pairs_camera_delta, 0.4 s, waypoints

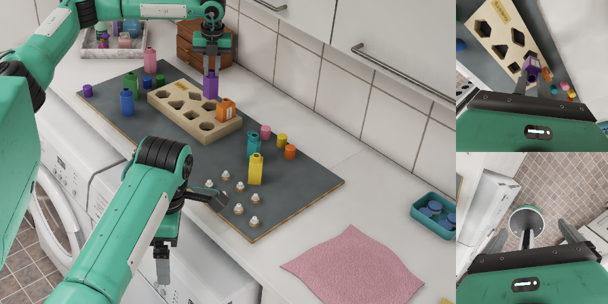R -107 176 1041, -3 78 63, -3 63 -78, 110. L -49 -243 1765, -3 78 63, 100 4 1, 21. Base. Camera 1101, 3 -78 -63

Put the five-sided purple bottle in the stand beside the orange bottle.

R: position x=+1 y=+1 z=+0 rotation rx=+0.1 ry=+0.0 rz=+0.0 | L: position x=-4 y=+22 z=+21 rotation rx=+0.1 ry=+0.0 rz=+0.0 grip=-21 | base forward=+0 left=+0 turn_left=+0.0
